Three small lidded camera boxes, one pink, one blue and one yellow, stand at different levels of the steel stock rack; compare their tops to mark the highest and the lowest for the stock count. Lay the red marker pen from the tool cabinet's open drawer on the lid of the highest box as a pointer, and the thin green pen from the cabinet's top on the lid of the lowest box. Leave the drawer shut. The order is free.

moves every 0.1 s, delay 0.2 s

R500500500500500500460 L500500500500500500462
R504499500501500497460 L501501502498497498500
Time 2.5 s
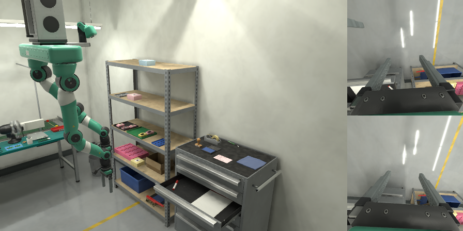C517 R394740607500600500430500572080e360636580 L382724657500600500431500572080e339619654

R509499499502501493460 L503503506495493496500
R518496500504502487460 L505506511490486492500
R526493501506503481460 L509508516486480487500
R533488504509503476460 L511508519485475483500
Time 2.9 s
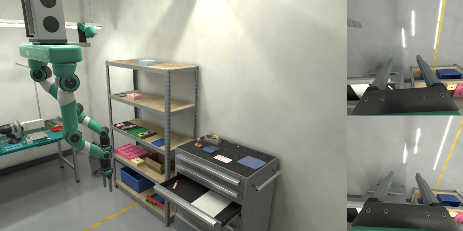C517 R397740606508600503431503573040e358636579 L383725658505600494425507566043e337620656

R535485506511503474467 L513506520485472481500
R536481508513502474500 L513504521486471480500
R536477510514502474500 L514501521488470480500
R535472511515502475500 L512499521489469480500
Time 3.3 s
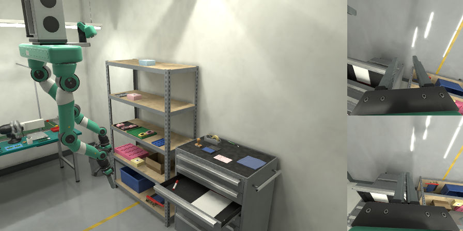C517 R407735608533594513436513576000e353635574 L386726664527595483414531539042e329625662

R533468511516502475500 L512496521490468480500
R531464511517502476500 L510494522491467480500
R529461511518501476500 L509492524492467481500
R528457511519501477500 L508489525493467481500
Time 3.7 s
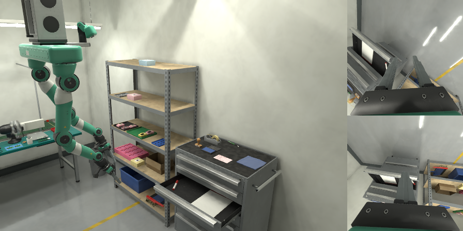C517 R416727611553581524441516579000e347634571 L390726670548586485414550510042e320629663

R527453510519500477500 L506487526493467482500
R525448509519500478500 L505484526494466482500
R523444508519500478500 L503482528494466483500
R521440508520499478500 L501479528494466483500
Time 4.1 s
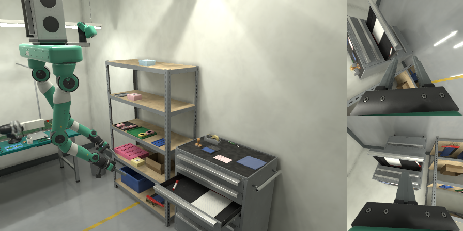C517 R425714614571560537445514582000e343633571 L392722677567575499427565477042e312632661

R518437507520497479500 L500477530493466483500
R516434507520496480500 L499474530493466483500
R512433506519495482500 L498472530493466483500
R509433504518494484500 L497471530492466483500
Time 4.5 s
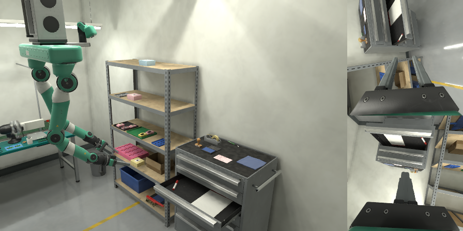C517 R431692617581531549446508584000e338632574 L393715687576561522457573447042e305634658

R506435502516493486500 L496469530492466483500
R503440500514492488500 L495468530491466484500
R500447499512492490500 L495468529490466485500
R499457498509493493500 L494469527488466485500
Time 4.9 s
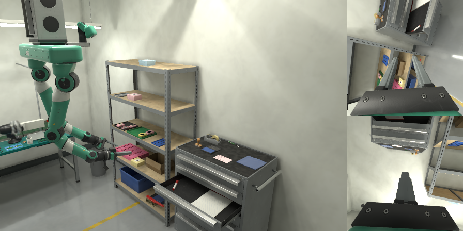C517 R433673618580510559441503581000e334631580 L392705697574551545492572431042e302635655

R498467498507495495500 L493470525487466486500
R498479498 L493470523485467486500
R499488499503498498500 L493472521484468487500
L493474519482468488500
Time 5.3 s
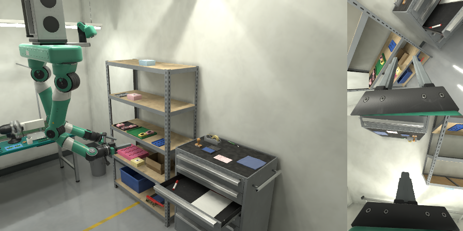C517 R432663617577501563437501577000e333631585 L390696705562548562528560425042e301635654

L493476516480469489500
L493477514478470490500
L492478512476472491500
L493478511475475492500
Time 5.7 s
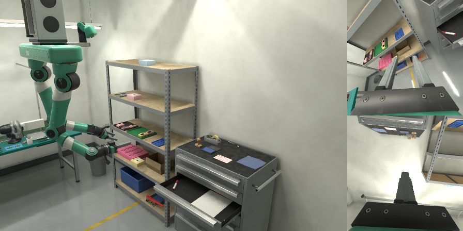C517 R432662617577500564436500577000e334631585 L388688710546556569559539429042e302635654

L494479509476478493500
L495481507479483494500
L496484506483487496500
L497488505488492497500
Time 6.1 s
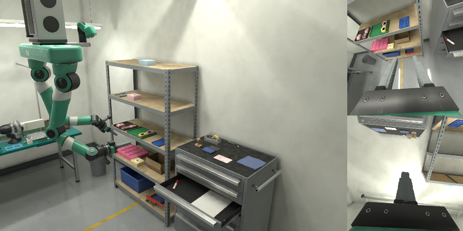C517 R432662617577500564436500577000e334631585 L386682713536569562576517437042e306634656

hold
L499497501497498499500
hold
L500499500
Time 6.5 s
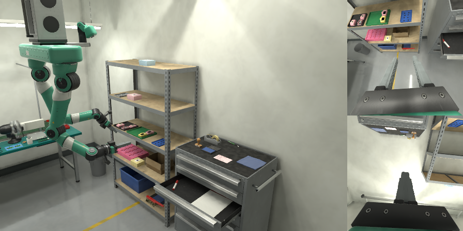C517 R432662617577500564436500577000e334631585 L385680713534574558580510440042e307634657

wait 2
B501498500
B505493500
B510486500
B516478499
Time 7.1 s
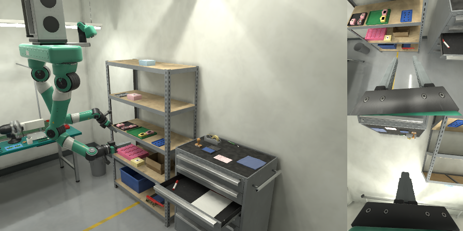C517 R433662617577500564436500577000e335631585 L386680713534574558580510441042e308634657

B521471499
B526464499
B530458499
B533452498
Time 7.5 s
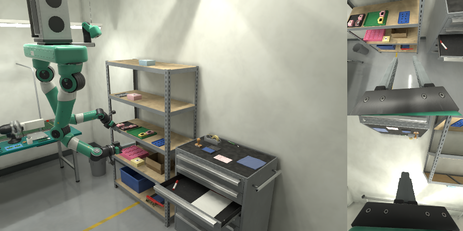C517 R446662614577500564436500577000e348631583 L399680711534574558580510440042e321634655

B536448498
B539444498
B542442499
B544439499
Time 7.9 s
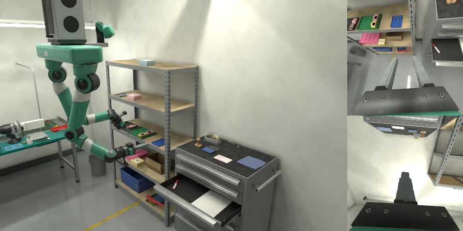C517 R467662610577500563437500577000e372631578 L421680706534574558579510440042e346634650

B545438498
B544437498
B544438498
B543440498
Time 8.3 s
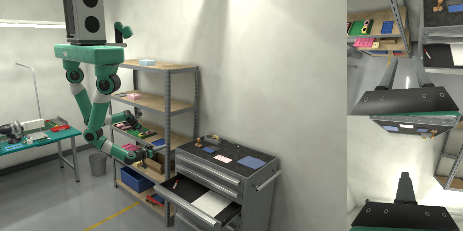C517 R497662603578500563437500578000e401631572 L451680701535574558579510440042e376634645

B541443498
B538446499
B535450499
B532455499
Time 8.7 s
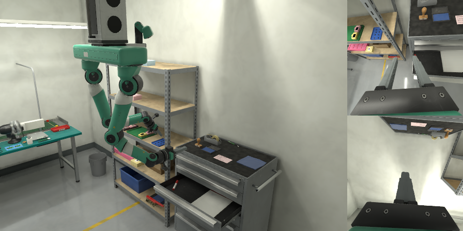C517 R529662597578500563437500578000e429631566 L483680694535574558579510439042e404634639

B528461499
B524467499
B519474499
B513481499
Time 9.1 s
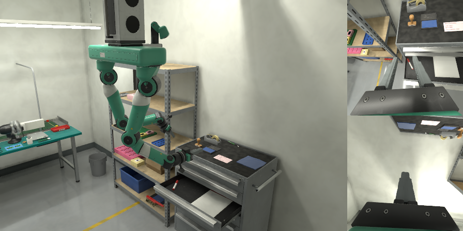C517 R547662593578500562438500578000e449631562 L501680690535574558579510439042e424634635

B508489500
hold
hold
hold
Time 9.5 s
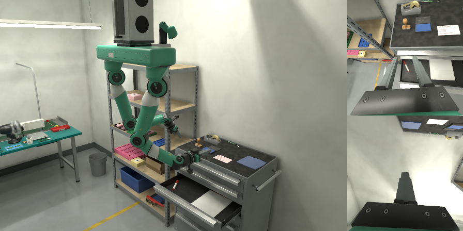C517 R555662591578500562438500578000e456631561 L510680688535574558579510439042e431634634

hold
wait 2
R500502500 L500502500
R500505500e500505500 L500505500e500505500
R500510500e500510500 L500510500e500510500
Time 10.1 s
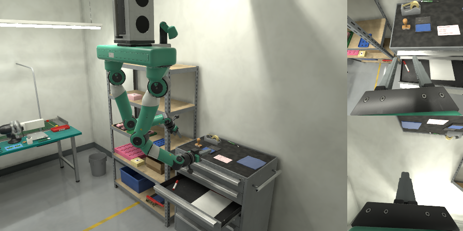C517 R555662591578500562438500578000e455631561 L509680688535574558579510439042e430634634

R500515500e499516500 L500515500e500516500
R500519500e499520500 L500519500e500520500
R500523500e499524500 L500523500e500524500
R500527500e500527500 L500527500e500527500
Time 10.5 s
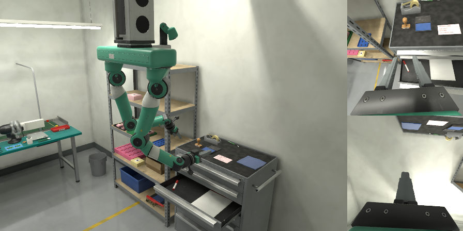C517 R555666591578500562438500578000e455635561 L509684688535574558579510439042e430638634

R500531500e501529500 L500531500e500529500
R500535500e503531499 L500535500e500529500
R500535500e503531499 L500535500e500529500
R500533500e502530500 L500532500e500529500
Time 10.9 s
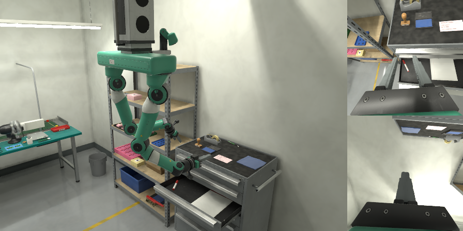C517 R555673591578500562438500578000e456643561 L509691688535574558579510439042e430646634

R500530500e500529500 L500530500e500529500
R500529500e500529500 L500528500e500529500
R500529500e500529500 L500529500e500529500
R500529500e500529500 L500529500e500529500
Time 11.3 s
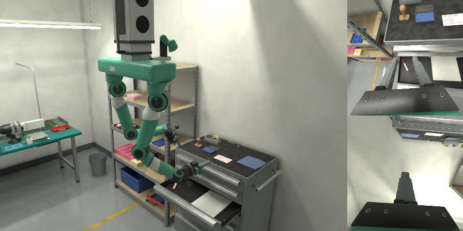C517 R555685591578500562438500578000e456652561 L509702688535574558579510439042e430655634

R500529500e500529500 L500529500e500529500
R500529500e500529500 L500529500e500529500
R500529500e500529500 L500529500e500529500
R500528500e499529500 L500528500e500529500
